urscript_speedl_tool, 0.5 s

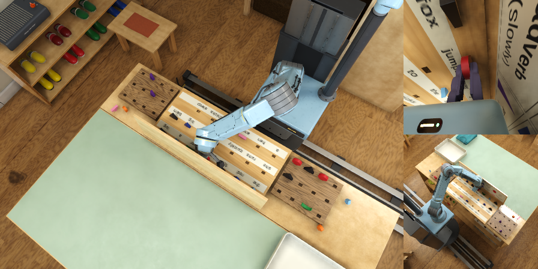R -67 1307 415, -7 99 -10, -56 -12 -82, 11. Base. Camera 1342, -6 93 37, 100 6 0

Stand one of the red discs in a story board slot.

speedl(in_tool([0.000, 0.001, -0.004, 0.00, 0.00, 0.00]), a=5)
rq_move(177)
set_base([0.000, 0.000, 0.000])
